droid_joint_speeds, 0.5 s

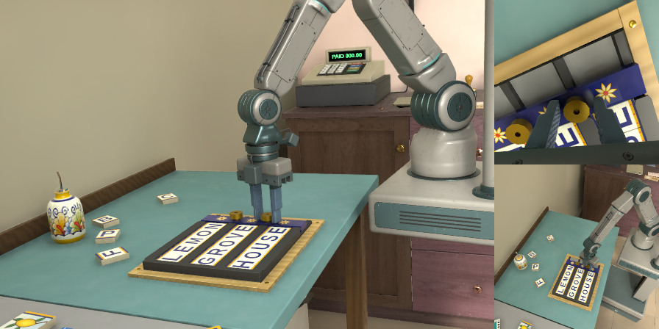R joints -50 30 5 113 -5 37 -21, 328 378 39, 0 0 -100, -98 18 0, 37. Torso joints 560. Base. Camera -225 1309 398, 52 -82 -22, -85 -52 -8

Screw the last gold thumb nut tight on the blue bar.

[0.24, 0.03, 0.30, 0.00, -0.27, 0.02, -0.96, 0.66, 0.000, 0.000, 0.000, 0.000]
